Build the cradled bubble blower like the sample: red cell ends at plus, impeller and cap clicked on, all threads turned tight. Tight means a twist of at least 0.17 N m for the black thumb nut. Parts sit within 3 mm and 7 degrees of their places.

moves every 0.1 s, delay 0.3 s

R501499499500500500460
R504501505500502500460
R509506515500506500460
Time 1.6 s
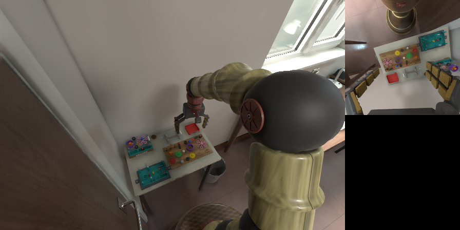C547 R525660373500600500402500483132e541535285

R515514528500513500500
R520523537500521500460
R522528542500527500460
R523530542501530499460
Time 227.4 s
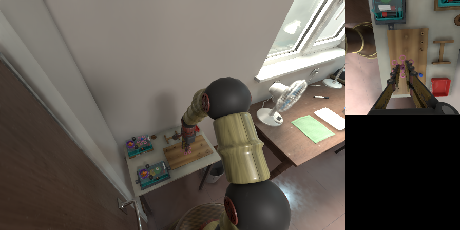C547 R521714375501600500461500592013e533558316

R454490468
R455491468
R456493469
R459496471
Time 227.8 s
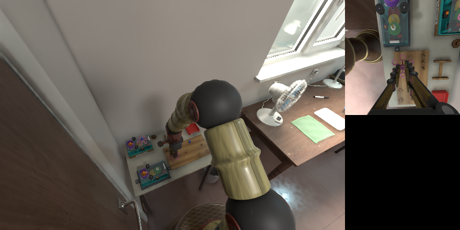C547 R499710360501600500461500592013e522553305

R469501478
R481505486
R492504493
hold
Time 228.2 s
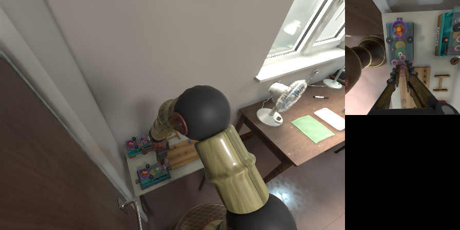C547 R482708348501600500461500592013e514552299

hold
hold
hold
hold
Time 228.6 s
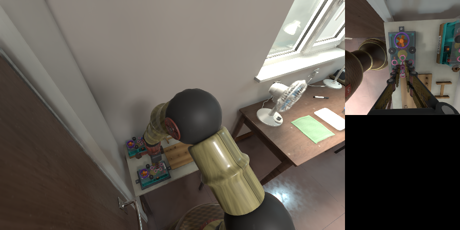C547 R478709345500600499461500592013e513553299

R501502499501499500500
R501505499501498500500
R501506499500498500500
R501506500
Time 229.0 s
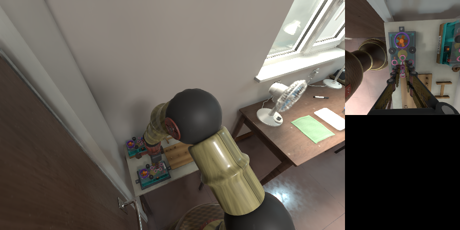C547 R478710345500600499461500592013e513553299

R501509499
R501511499
R501510499
R501507499
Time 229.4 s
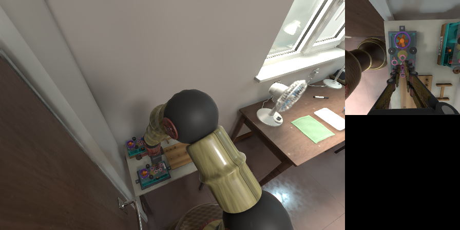C547 R478713345500600500459500591013e511555301

R501503499
R501500499
hold
hold
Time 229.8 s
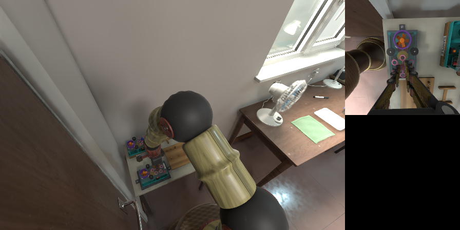C547 R478717345500600500459500591013e510558303

R501499499500500500510
hold
hold
hold
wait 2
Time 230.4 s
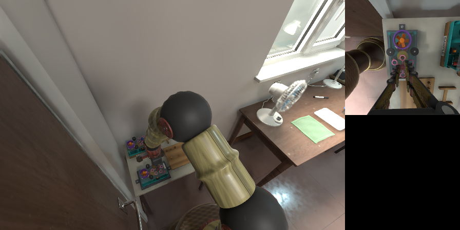C547 R478717345500600500459500591013e510558303

hold
hold
hold
hold
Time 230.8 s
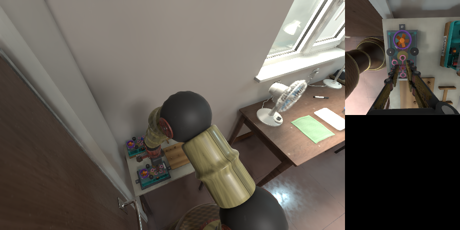C547 R478717345500600500459500591023e510558303

R505491503
R510483508500500500504
R520483520
R530490529
R535498536
R537504536
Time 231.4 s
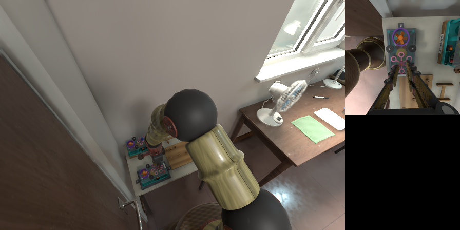C547 R482713349500600500459500591023e514555303

R537508536
R537508536
R536509536501501500500
R537509536
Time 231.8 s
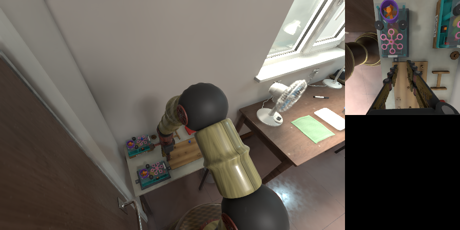C547 R496714364500600499459500591027e521558311

R537509536
R537509536
R536509537
R536509536
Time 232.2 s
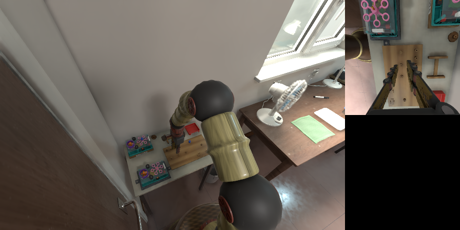C547 R509718378499600499460500592027e526562319

R535509534501501499500
R533509531
R525508524
R516506515
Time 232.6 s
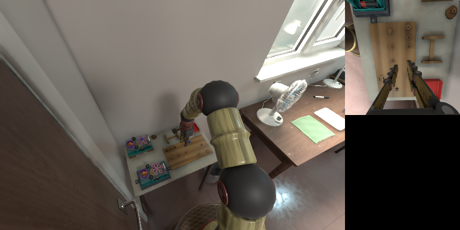C548 R526723395499600499460500592027e536571331

R507502506
hold
hold
hold
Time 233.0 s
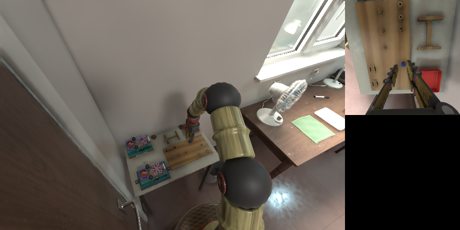C548 R533726402500600500461500592027e539576335

R500509499
R499519499
R499521498
R500513499
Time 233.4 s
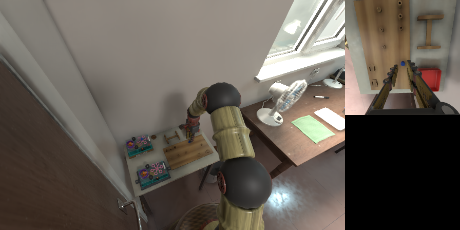C548 R533726403500600500461500592027e539576335

R501505499
Re499504509
hold
R501499499500500500473
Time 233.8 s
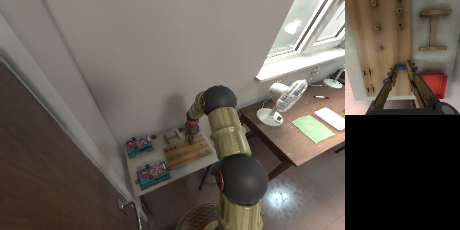C548 R533734402500600500461500592027e539581338

hold
hold
R500498499
hold
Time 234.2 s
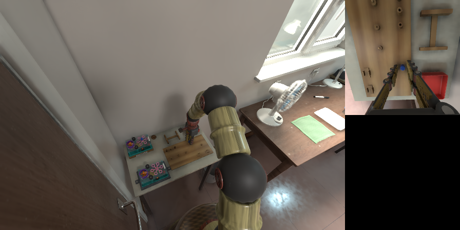C548 R533734402500600500461500592027e539581339

hold
hold
hold
hold
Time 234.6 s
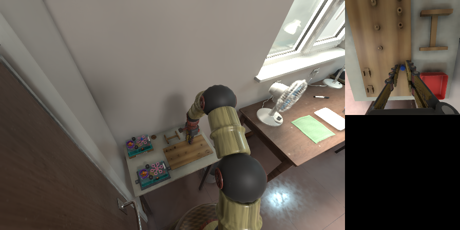C548 R533734402500600500461500592014e539581339

hold
hold
hold
hold
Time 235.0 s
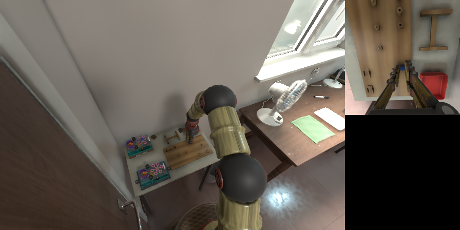C548 R533734402500600500461500592013e539581339

hold
R498491496
R493484492
R483479481
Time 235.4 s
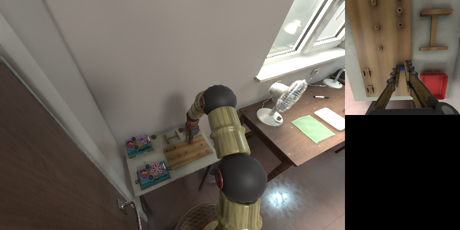C548 R533734402500600500461500592013e539581339

R473479470
R466480464
R465482463
R465483463
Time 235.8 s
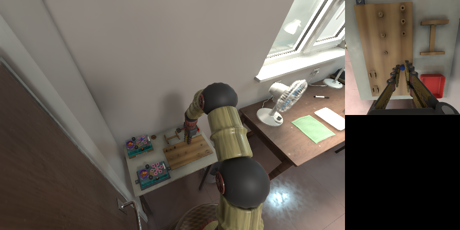C548 R526727395500600501461499592013e535573332

R465483463
R465483463
R465483462
R465483462
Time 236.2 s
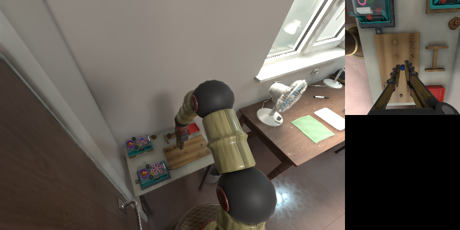C547 R513721382501600501461499592013e529566325

R465483462
R465484462
R465484463
R466486464
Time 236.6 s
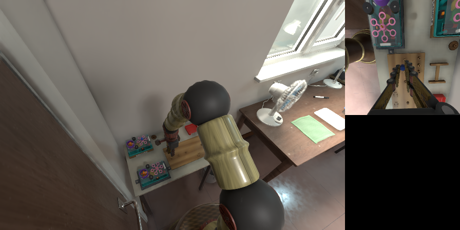C547 R496714364501600501461499592013e520557311

R469489466
R477496475
R486502484
R494503493
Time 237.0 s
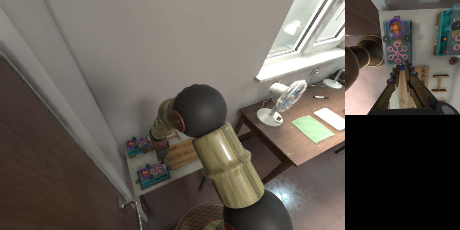C547 R482709350501600501461500592013e515552301

hold
hold
R501498499
hold
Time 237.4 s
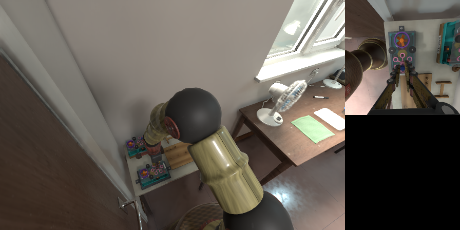C547 R478710346500600500461500592013e513553299

R500500499
R500503499
R500505499
R501506499
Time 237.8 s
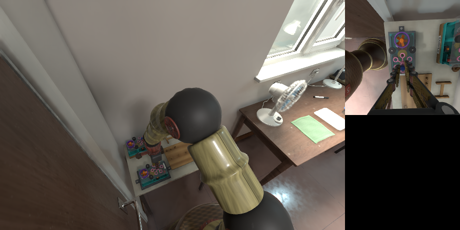C547 R478710346500600500461500592013e513553300

R501507499
R501507499
hold
R501500499
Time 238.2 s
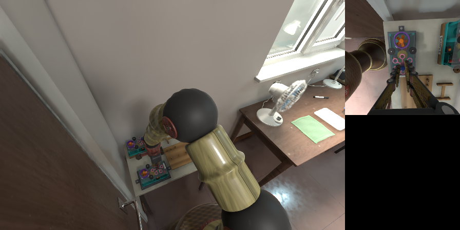C547 R478712345500600500461500592013e512554301

hold
hold
R502503498
R502508497
R503512496
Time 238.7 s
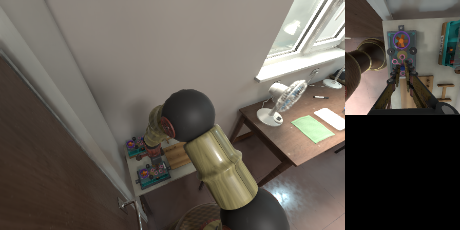C547 R478714346500600500461500592013e511555302

R504515496
R503515496
hold
hold
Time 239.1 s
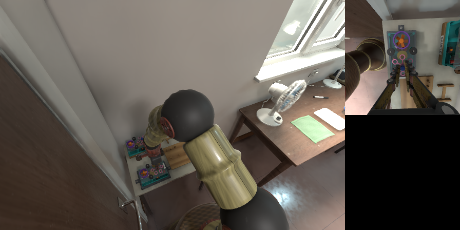C547 R477715346500600501461499592013e510556303

hold
R502505498
R501499499499500500510
R501498500
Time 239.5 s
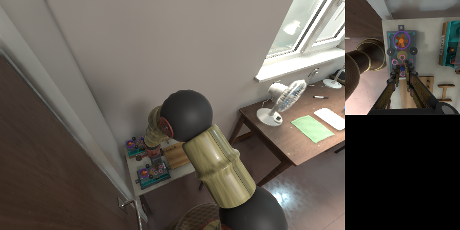C547 R477716346500600501461499592013e509557304

hold
hold
hold
hold
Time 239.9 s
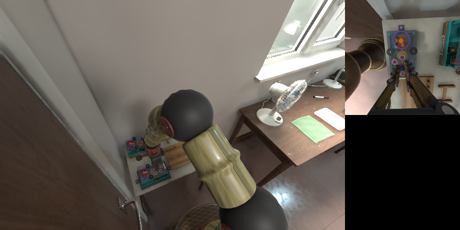C547 R478715345500600500461500592014e510556302

hold
R501498499
hold
hold
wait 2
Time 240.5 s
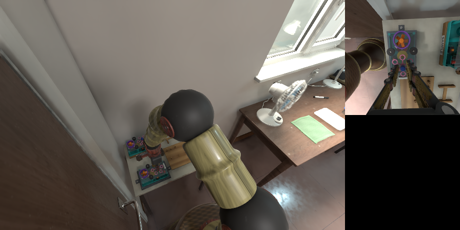C547 R478715345500600500461500592023e510556302

R502499499
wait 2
R501498500
hold
R501497499
R501494499
R501490499
R501488499
R502489499
hold
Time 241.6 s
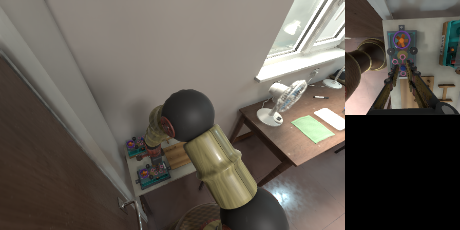C547 R478715345500600500461500592023e511556302

R501497500
hold
R501498499500500500477
hold
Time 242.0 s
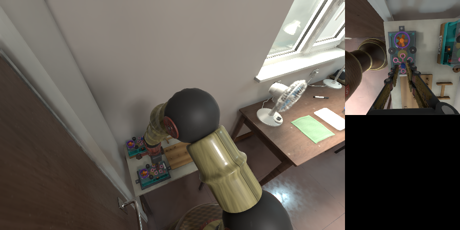C547 R478711345500600500460500592023e512554300

hold
hold
hold
hold
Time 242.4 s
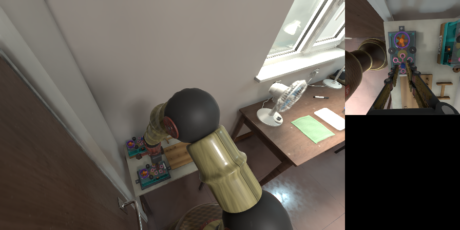C547 R478711345500600500461500592023e512553300

hold
hold
R500498501
R500498503
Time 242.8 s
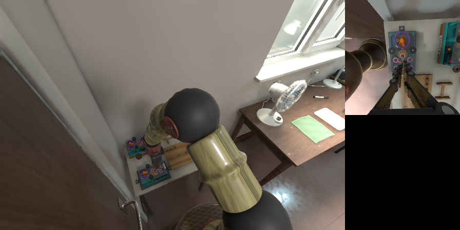C547 R478711345500600500461500592000e512554300

R500500503
R501503501
R501505499
R502506498
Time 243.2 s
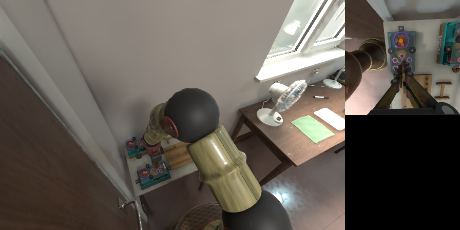C547 R478711346500600500460500592000e512554301

R503510497
R503514496
R503516496
hold
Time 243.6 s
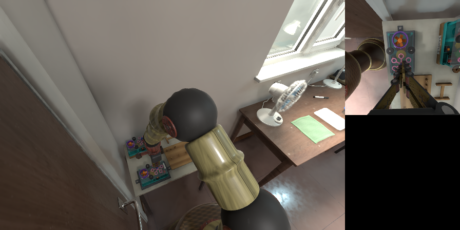C547 R477712347500600500460500592000e511555302

hold
hold
R504516495
hold
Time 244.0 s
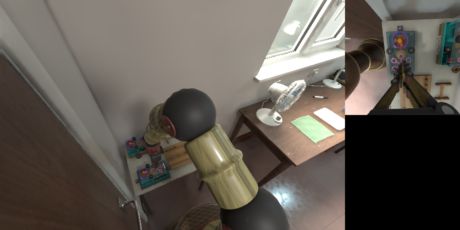C547 R477712348499600500460499592000e510555303

R503511496
R502502498
R502492499500500499540
R502481499500500500540
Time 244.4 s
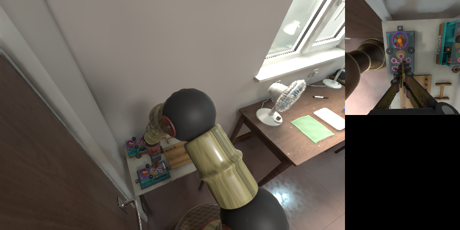C547 R477712348499600500460500592000e510555303

R502466497501500501540
R502454495501500500540
R502452492500500500540
R502459490499500500540
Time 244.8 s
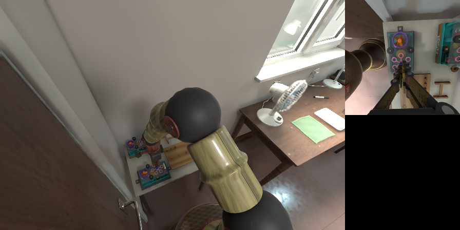C547 R478708346500600500460500592000e513553299

R502473488499500500540
R502485486500500499540
R502494488500500499532
R501497494
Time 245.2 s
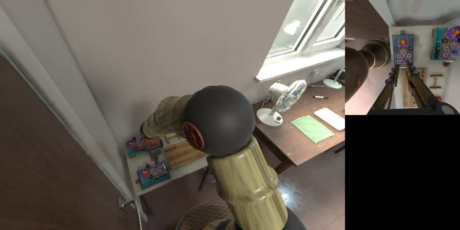C547 R478689343499600500460499592028e521542287

hold
hold
hold
hold
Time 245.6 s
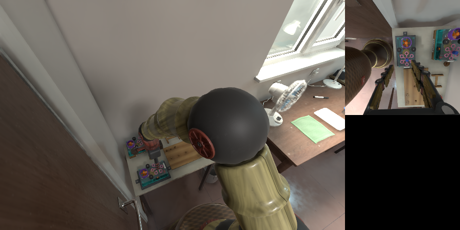C547 R478688340500600500460500592060e522541285

hold
hold
hold
hold
